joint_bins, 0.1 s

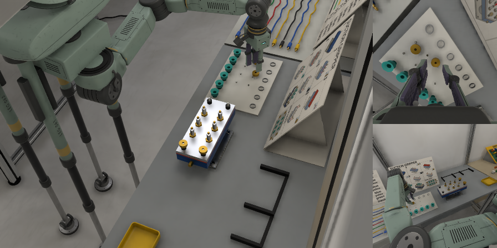R joints -98 102 84 89 77 96 130, 563 431 904, 0 -1 -100, 84 -54 1, 35. Torso joints 606. Base. Camera 1073 -720 2029, -39 53 -75, 85 52 -8

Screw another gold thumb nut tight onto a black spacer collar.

128 128 128 127 128 128 129 74 128 128 128 128
